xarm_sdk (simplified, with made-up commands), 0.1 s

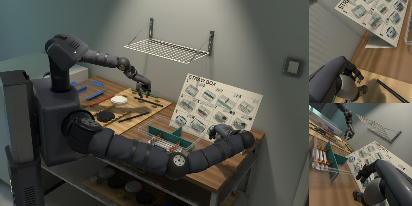R 657 -227 916, 9 49 -87, 14 86 50, 26, tips 15 26 124, 24 67 125, 6 67 125, -10 40 66, -22 39 59. L 590 324 914, 9 0 -100, -96 28 -9, 5, tips 15 -32 125, 16 -62 125, 6 -44 75, -10 -40 66, -21 -39 60. Base. Camera -247 -1222 1705, 46 78 -43, 87 -48 6
right.set_servo_cartesian([657.2, -227.2, 915.6, 150.0, 0.4, 170.6])
right.set_gripper_position(231)
right.move_thumb(14.6, 26.2, 124.3)
right.move_index(23.6, 67.1, 125.4)
right.move_middle(6.5, 67.4, 125.2)
right.move_ring(-9.8, 40.4, 66.1)
right.move_little(-21.7, 39.4, 59.5)
left.set_servo_cartesian([590.1, 323.8, 914.3, -175.0, 1.2, -106.2])
left.set_gripper_position(48)
left.move_thumb(15.0, -32.4, 124.5)
left.move_index(15.6, -61.6, 125.3)
left.move_middle(6.4, -43.9, 74.5)
left.move_ring(-9.7, -39.8, 65.7)
left.move_little(-21.4, -39.1, 59.8)
base.move(0.0, 0.0, 0.0)

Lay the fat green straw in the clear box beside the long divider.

right.set_servo_cartesian([657.2, -227.1, 915.6, 150.1, 0.3, 170.6])
right.set_gripper_position(234)
right.move_thumb(14.8, 26.0, 124.3)
right.move_index(24.1, 67.7, 125.7)
right.move_middle(6.5, 67.8, 125.2)
right.move_ring(-9.8, 40.6, 65.8)
right.move_little(-21.5, 39.4, 59.5)
left.set_servo_cartesian([604.7, 375.6, 914.2, -174.5, 1.3, -99.5])
left.set_gripper_position(46)
left.move_thumb(15.0, -32.3, 124.5)
left.move_index(15.7, -60.9, 125.4)
left.move_middle(6.4, -43.6, 74.1)
left.move_ring(-9.7, -40.0, 65.5)
left.move_little(-20.7, -39.3, 59.3)
